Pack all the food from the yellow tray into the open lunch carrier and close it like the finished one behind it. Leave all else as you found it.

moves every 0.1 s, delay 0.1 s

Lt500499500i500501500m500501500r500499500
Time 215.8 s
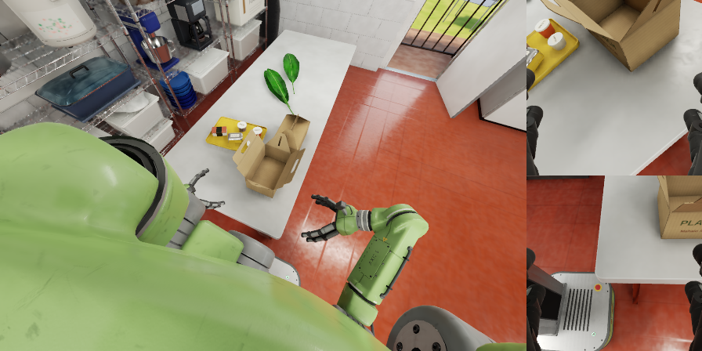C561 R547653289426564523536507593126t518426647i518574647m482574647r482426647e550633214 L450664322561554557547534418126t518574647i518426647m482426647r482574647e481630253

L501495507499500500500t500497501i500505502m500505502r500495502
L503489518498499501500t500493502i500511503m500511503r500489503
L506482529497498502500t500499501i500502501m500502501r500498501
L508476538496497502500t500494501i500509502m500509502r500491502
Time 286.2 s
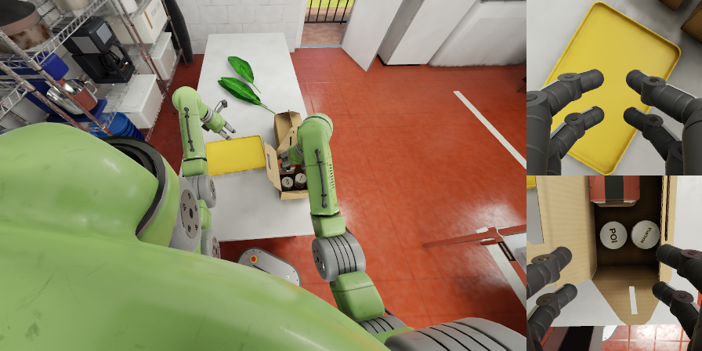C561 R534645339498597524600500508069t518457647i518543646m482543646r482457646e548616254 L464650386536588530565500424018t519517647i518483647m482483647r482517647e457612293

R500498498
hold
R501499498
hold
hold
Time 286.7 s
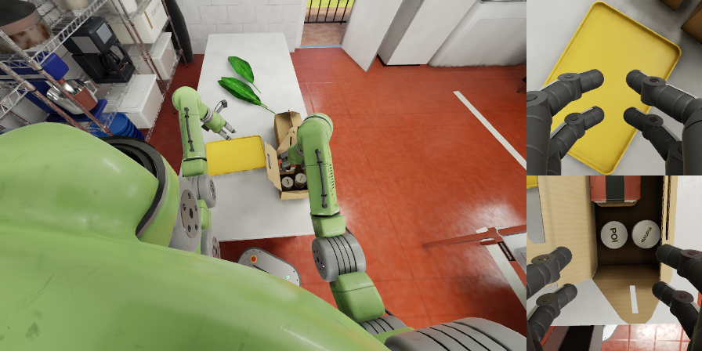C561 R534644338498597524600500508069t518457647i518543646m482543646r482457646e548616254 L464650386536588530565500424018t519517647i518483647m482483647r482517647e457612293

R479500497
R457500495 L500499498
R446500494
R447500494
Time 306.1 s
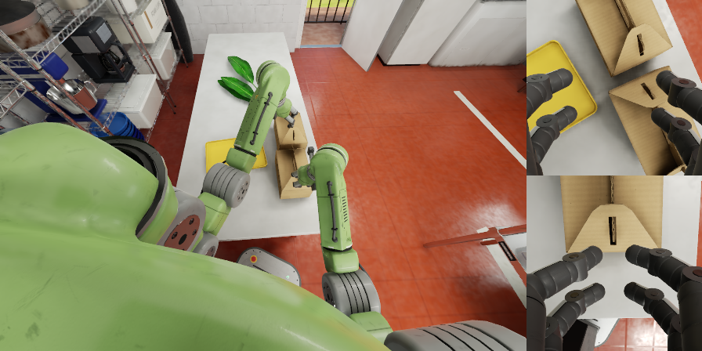C561 R543652325498596529600500509018t518483647i518517646m482516646r482483646e552621235 L520629384518590539593497464069t519542647i518457647m482458647r482543647e480603295

hold
hold
hold
hold
R500495494t500497500i500503500m500504500r500497500 L502512500
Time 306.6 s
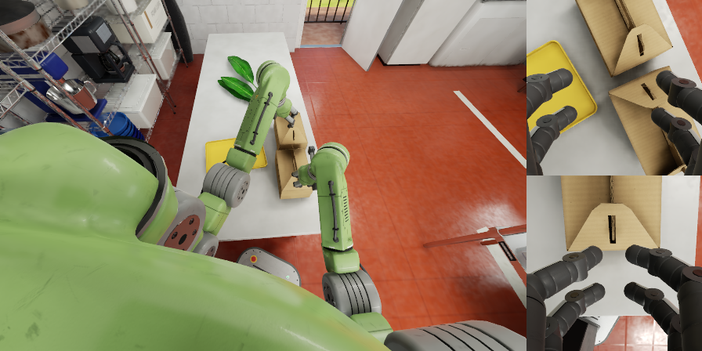C561 R543651324498596529600500509018t518483647i518517646m482516646r482483646e552620235 L520629384518590539593497464069t519542647i518457647m482458647r482543647e480603295

R500490490501500500500i500502500 L504526501
R501486487502500500500t500493500i500507500m500508500r500492500 L506538502
R502483485t500498500i500502500m500503500r500497500 L507544503
R502482483501500501500t500494500i500507500m500506500r500493500 L507548501
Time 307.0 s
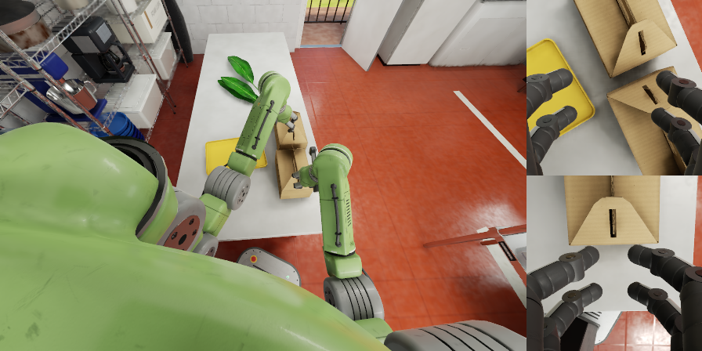C561 R543647321498595530600500509025t518479647i518520646m482521646r482480646e552619232 L522639385518591539593497464069t519542647i518457647m482458647r482543647e480607295

R501482483502500501500t500497500i500503500m500502500r500497500 L506545498
R501482483502500500500t500492500i500508500m500507500r500493500 L504536493
R501482483t500498500i500502500m500503500r500498500 L502525488
R501482483501500500500t500494500i500507500m500507500r500493500 L501517488
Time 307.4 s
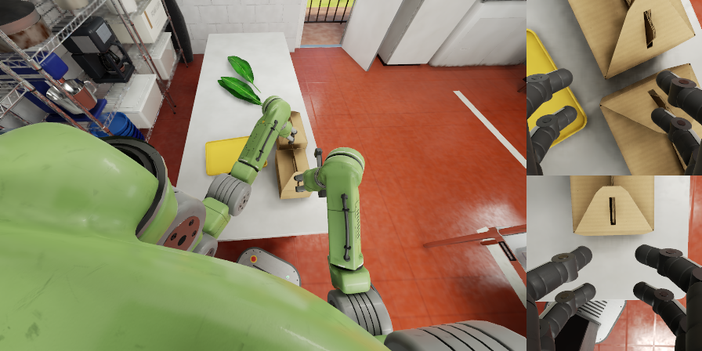C561 R544640314497594533600500509037t518473647i518526647m482526647r482474646e553617226 L525658385518591538593497464069t519542647i518457647m482458647r482543647e480614292

R501482484502500501500t500498500i500502500m500503500r500497500 L500512490
R501485487t500493500i500507500m500507500r500492500 L500506495
R501489490t500489500i500511500m500511500r500489500 L500502498
R501494494500500500500t500489500i500511500m500511500r500489500 L499496502
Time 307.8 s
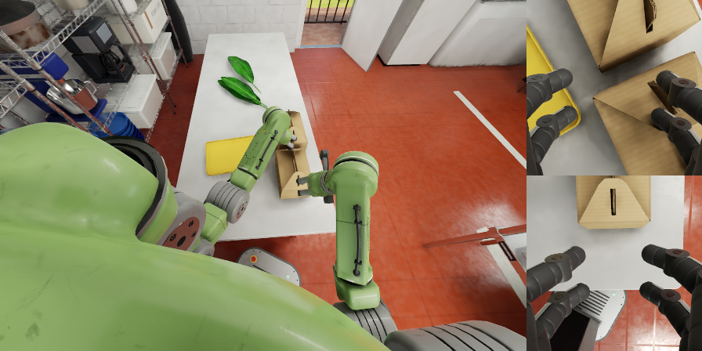C561 R544632308496593535600501509047t518468647i518531647m482532647r482468646e554614221 L525663382518590539593497464069t519542647i518457647m482458647r482543647e479617289

Ri500508500 L498489506r500501500
L498477508
L496468507
L495460504
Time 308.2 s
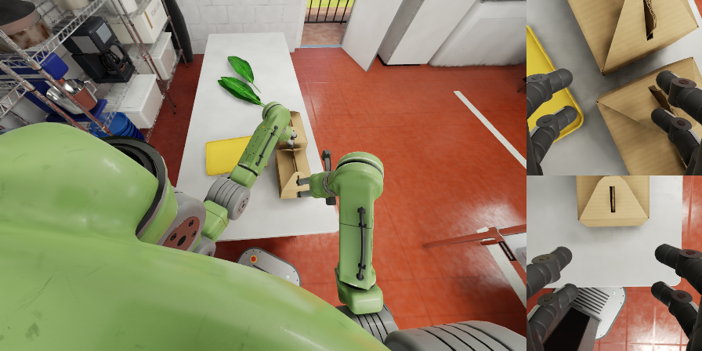C561 R545631307496593535600501509069t518457647i518542647m482542647r482458646e554613220 L525658384518590539593497464069t519542647i518457647m482458647r482543647e479615291

L494458500
L494456497
L494457497
L494464498
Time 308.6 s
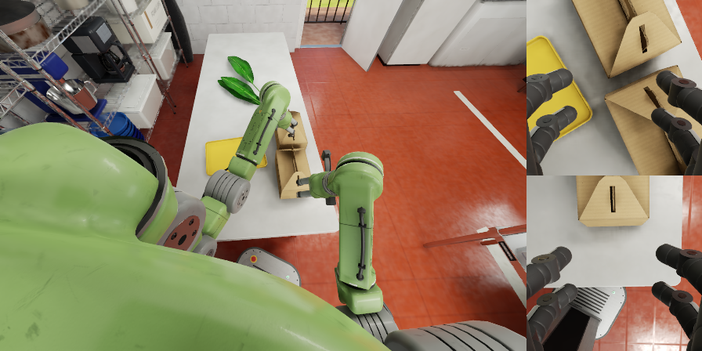C561 R545631307496593535600501509069t518457647i518543647m482542647r482457646e554613220 L522641385518590539593497464069t519542647i518457647m482458647r482543647e480608294

L495472498
L497484499
hold
hold
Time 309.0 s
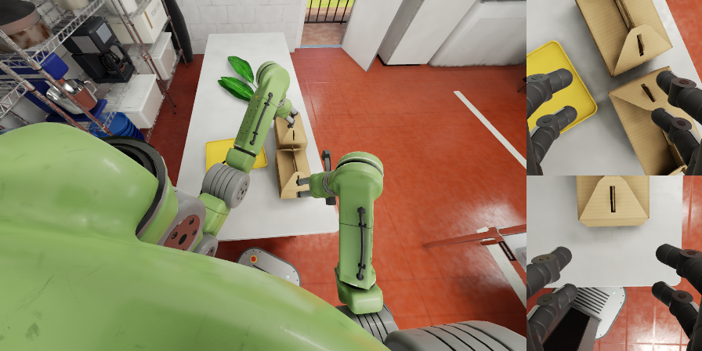C561 R545631307496594535600501509069t518457647i518543647m482542647r482457646e554613220 L520629384518590539593497464069t519542647i518457647m482458647r482543647e480602295

hold
hold
hold
R499500499
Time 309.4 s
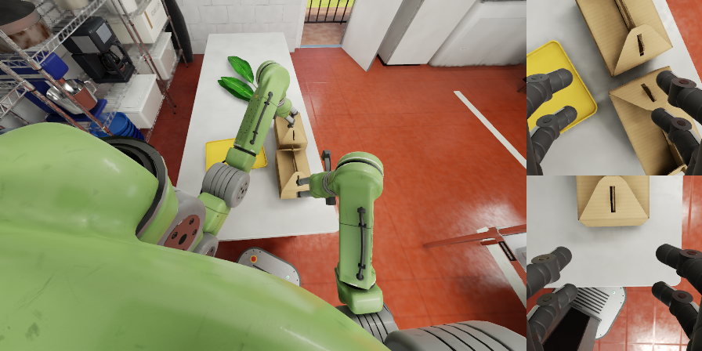C561 R545631307496594535600501509069t518457647i518543647m482542647r482457646e554613220 L520629384518590539593497464069t519542647i518457647m482458647r482543647e480602295

hold
hold
hold
hold
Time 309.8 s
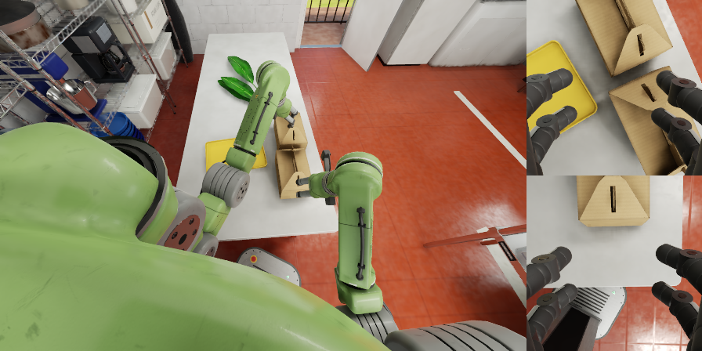C561 R544631307496594535600501509069t518457647i518543647m482542647r482457646e554613220 L520629384518590539593497464069t519542647i518457647m482458647r482543647e480602295

done
